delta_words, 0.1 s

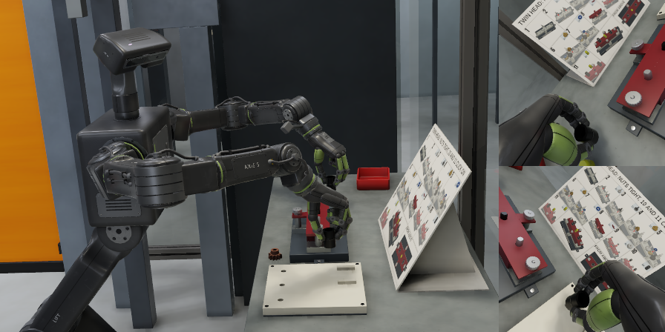R 135 598 1463, 1 100 0, 94 -1 34, 19, tips 15 30 124, 24 65 126, 6 63 125, -10 42 56, -22 42 51. L 187 614 1903, 0 100 1, -86 -1 50, 19, tips 15 -30 124, 24 -65 125, 6 -63 125, -10 -42 57, -22 -42 51. Base. Camera 703, -2 28 96, 100 7 0

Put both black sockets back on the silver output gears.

R left 1 up 36 away 17 ccw 5 close 15t501516494i498492497m500493497r500500500l500500500 L left 2 up 42 near 9 cw 5 close 15t501484495i499509497m500507497r499500500l500500500 B500500500
